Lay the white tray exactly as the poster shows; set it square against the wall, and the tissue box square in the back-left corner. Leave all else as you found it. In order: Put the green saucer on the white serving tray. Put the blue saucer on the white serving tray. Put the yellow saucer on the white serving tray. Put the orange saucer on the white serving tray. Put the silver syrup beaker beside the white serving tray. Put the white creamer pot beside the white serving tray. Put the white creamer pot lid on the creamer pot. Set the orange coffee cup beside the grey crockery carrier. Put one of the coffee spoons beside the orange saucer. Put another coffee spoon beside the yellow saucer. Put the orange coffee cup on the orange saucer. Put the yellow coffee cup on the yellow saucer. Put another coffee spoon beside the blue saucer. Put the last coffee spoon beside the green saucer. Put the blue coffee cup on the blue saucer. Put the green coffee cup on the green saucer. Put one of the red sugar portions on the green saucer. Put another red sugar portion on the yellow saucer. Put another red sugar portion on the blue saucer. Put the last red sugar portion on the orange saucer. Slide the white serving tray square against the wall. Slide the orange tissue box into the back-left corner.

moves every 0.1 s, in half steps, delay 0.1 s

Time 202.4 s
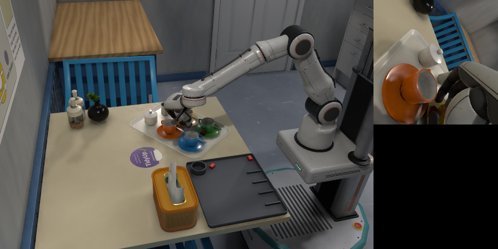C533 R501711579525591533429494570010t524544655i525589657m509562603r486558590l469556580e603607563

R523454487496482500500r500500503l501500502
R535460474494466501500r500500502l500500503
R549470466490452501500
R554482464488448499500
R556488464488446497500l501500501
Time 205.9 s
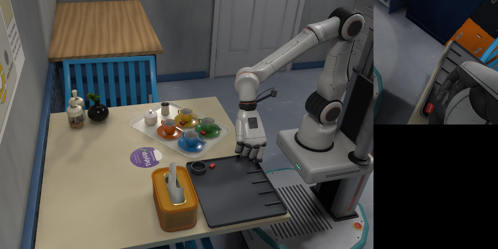C533 R568709525495597522521522405010t524544655i525589657m509561605r486557593l470556585e647593574

R504526500500490500500
R504532500500490500500
R502524500
R502512496
R503504492498500498500
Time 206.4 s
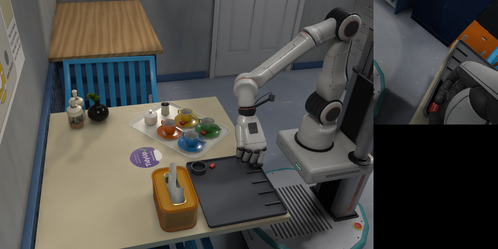C533 R569714525494597522526523406010t524544654i525589657m509561605r486557593l470556585e643593573

R504502485492500497500
R504502481485500496500t500501501
R504498479481500496500
R504496479479500496500
R502492486485500496500
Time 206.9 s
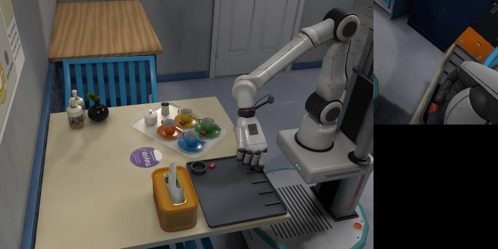C533 R570715520497599513527514405010t524544655i525589656m509561605r486557593l470556585e642593572

R502490496
R499488508494500499500
R496486519490500497500
R498490516492502497500
R499496508
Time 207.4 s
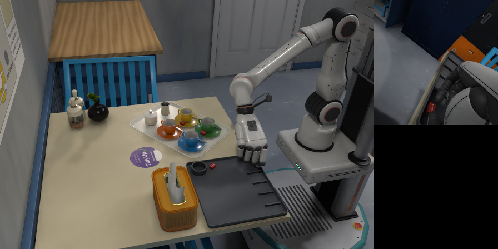C533 R570712520499600502527502404010t524544655i525589656m509561605r486557593l470556585e642593573

R500500502500500500500
hold
hold
R502490500502492500500
R502482500502482502500
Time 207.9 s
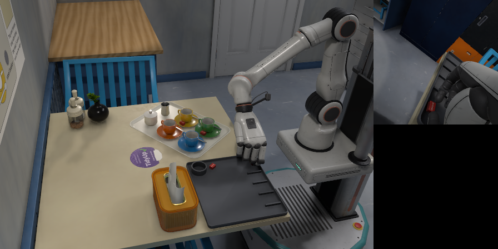C533 R570712520500600502527502404010t524544655i525589656m509561605r486557593l470556585e641593573

R502482496502480502500
R503490492502480500500
R503496492502486500500
hold
hold
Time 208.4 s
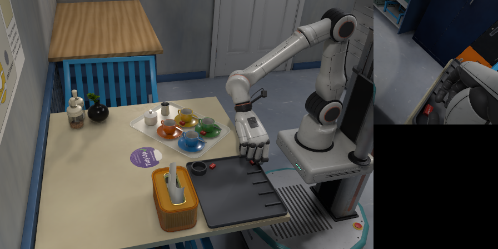C533 R570709518498600503542504409010t524544655i525589656m509561605r486557593l470556585e639594572

R502514504500506498500
R504528504500508498500
R504528504500506500500
R502520502
hold
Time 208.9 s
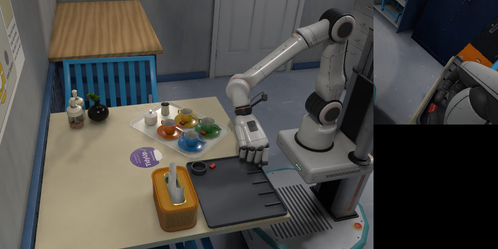C533 R571714519499600504538504408010t524544655i525589656m509561605r486557593l470556585e638594571

R500502502
hold
hold
Rt500502500i500497500
Rt500504500i500495500
Rt500504500
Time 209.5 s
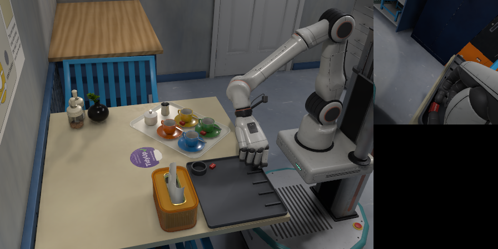C533 R571715519499600504538504408006t524546655i525587657m509561605r486557593l470556585e638594571

Rt500504500i501495500
Rt500500499i500498499
Rt501502498i501497498m500500498r500500498l500500498
R500496500m500500496r500500496l501500496
R496478502498504500500t501504499i501496499m500500495r500500496
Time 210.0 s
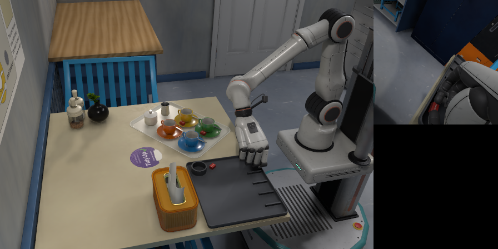C533 R571714519499600504538504408005t525547654i526585656m509562603r486557591l470556583e638594571

R492458503498510500500i500496499m500500495r500500496l501501496
R479450508498526502500t500505498i500495498m500500496r500500496l500501496
R469456511497542506500t500506498i500494498m500500496r500501496
R459464513497552508500t500507497i501494497m500500496r500501496l500501497
R455472513497556508500m500500496r500501496l501501497
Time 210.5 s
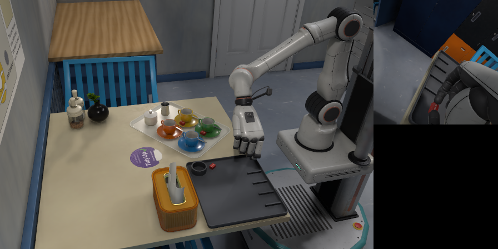C533 R564704521496600502510503401004t524547655i525585657m509562595r486558585l470557577e648593575

R453480513497558510500t501507497m500500496r500501496l501501497
R455484513499558512500m500501496l500501497
R453486511501560512500r499502498
R455490511501558512500m500502498r499502498l500501498
R459492511501552510500
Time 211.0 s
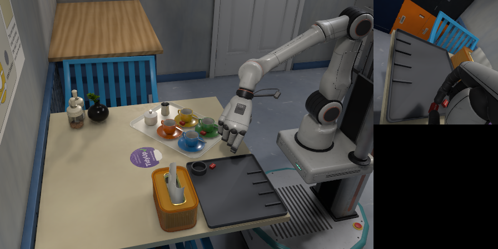C533 R552700524491599505461502408005t524547655i525585657m509563590r486560581l469559573e657593577

R463494508503546510500
R465494508505542510500
R470496505503536510500
R474496505503532508500
R476498505505530506500
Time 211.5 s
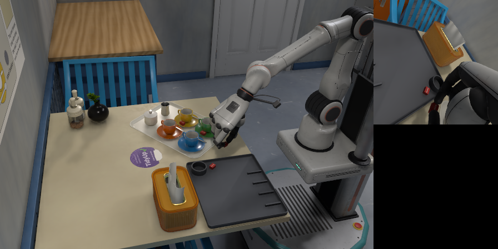C533 R542699527489599512426500432006t524547655i525585657m509564589r486560580l469559572e659594579

R474498505505530506500
R472498505505532506500
R474498505505532506500
R474500505505530506500
R468500505507534505500
